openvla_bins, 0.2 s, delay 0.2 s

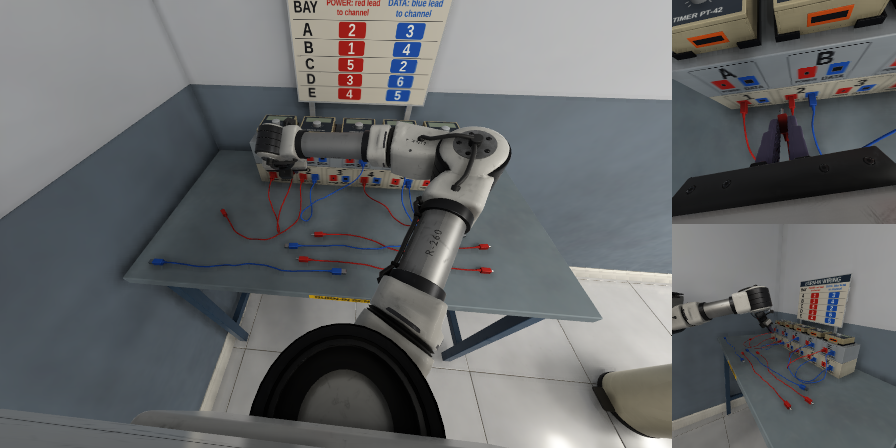R -134 -168 691, -1 0 100, 100 -2 1, 12. Base. Head 5 50. Camera 544, 0 -64 -76

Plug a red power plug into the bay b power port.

135 123 133 128 130 131 0 128 128 128 128 128
